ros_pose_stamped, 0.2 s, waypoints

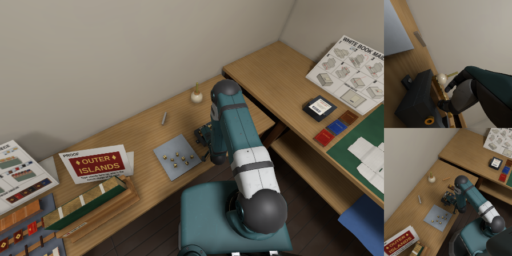R 528 60 57, 64 -19 -74, 73 46 51, 13, tips 15 28 124, 15 66 125, 6 44 74. Base. Head -2 58. Camera 9 171 923, 53 -2 -85, -3 -100 0
pose: {position: {x: 0.5279, y: 0.0604, z: 0.0571}, orientation: {x: 0.510, y: 0.783, z: 0.103, w: 0.343}}
gripper: {position: 0.0125}
thumb: {thumb_x: 0.0153, thumb_y: 0.0275, thumb_z: 0.1242}
index: {index_x: 0.0154, index_y: 0.0665, index_z: 0.1252}
middle: {middle_x: 0.0064, middle_y: 0.0436, middle_z: 0.0736}
base: {forward: 0.0000, left: 0.0000, turn_left: 0.000}
head: {pan: -0.034, tilt: 1.011}

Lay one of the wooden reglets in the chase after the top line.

pose: {position: {x: 0.5351, y: 0.0644, z: 0.0570}, orientation: {x: 0.511, y: 0.782, z: 0.106, w: 0.341}}
gripper: {position: 0.0123}
thumb: {thumb_x: 0.0152, thumb_y: 0.0276, thumb_z: 0.1242}
index: {index_x: 0.0154, index_y: 0.0661, index_z: 0.1252}
middle: {middle_x: 0.0063, middle_y: 0.0434, middle_z: 0.0735}
